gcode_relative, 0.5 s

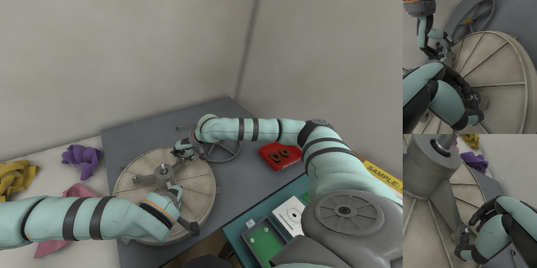R 478 -191 68, 0 0 -100, 72 70 0, 11, tips 15 23 91, 15 56 91, 6 37 62. L 319 -99 67, -1 0 -100, -83 56 1, 4, tips 14 -25 90, 15 -48 92, 5 -36 62. Base. Head -30 38. Camera 116 -45 561, 62 -39 -68, -49 -87 4

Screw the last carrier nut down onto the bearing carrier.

T1 G91 G1 X0.0 Y0.3 Z0.1 A0.0 B0.0 C0.0 S11.0
T2 G91 G1 X-0.5 Y-1.8 Z-0.4 A0.0 B0.1 C-58.7 S0.0
T2 M100 (thumb) 1.0 -6.5 -2.6
T2 M100 (index) 1.9 7.1 -3.2
T2 M100 (middle) 0.1 -0.1 -4.5
